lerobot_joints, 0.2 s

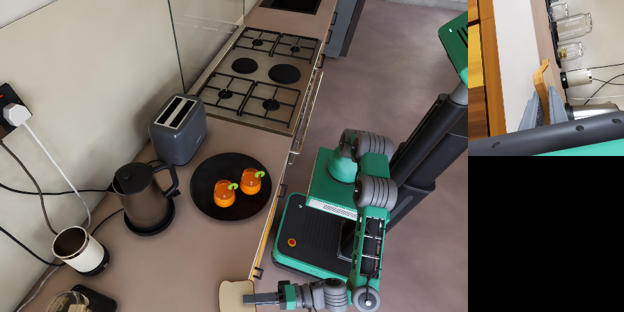R joints -98 49 35 46 74 -2 -51, 294 644 5, 92 37 -14, 13 5 99, 11. Torso joints 446. Camera 268 821 913, 22 -59 -77, -94 -35 0
{"j1.pos": -98.3, "j2.pos": 48.8, "j3.pos": 34.9, "j4.pos": 46.5, "j5.pos": 74.1, "j6.pos": -2.4, "j7.pos": -51.2, "grip.pos": 10, "t1.pos": 445.8}

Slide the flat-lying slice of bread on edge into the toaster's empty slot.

{"j1.pos": -98.2, "j2.pos": 47.3, "j3.pos": 35.2, "j4.pos": 47.4, "j5.pos": 73.5, "j6.pos": -2.1, "j7.pos": -51.5, "grip.pos": 10, "t1.pos": 445.9}
